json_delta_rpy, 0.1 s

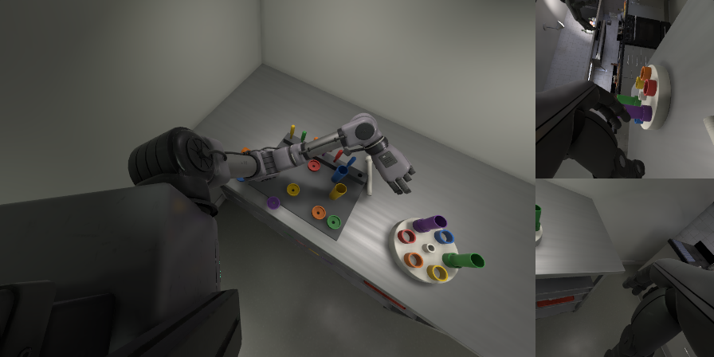R 486 -386 1139, 0 0 -100, 100 0 0, 96, tips 15 -12 123, 26 105 124, 5 106 125, -16 106 122, -40 102 103. L 621 228 979, 70 -24 -67, 7 96 -27, 53, tips 15 -13 125, 24 -81 126, 5 -81 125, -11 -40 66, -27 -38 59. Base. Head 81 66. Camera 169 59 1530, 6 40 -91, 99 -15 0

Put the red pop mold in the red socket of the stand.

{"left": {"position": {"x": -4.3, "y": 12.9, "z": -2.2}, "rotation": {"roll": -0.5, "pitch": 3.9, "yaw": 2.0}}}
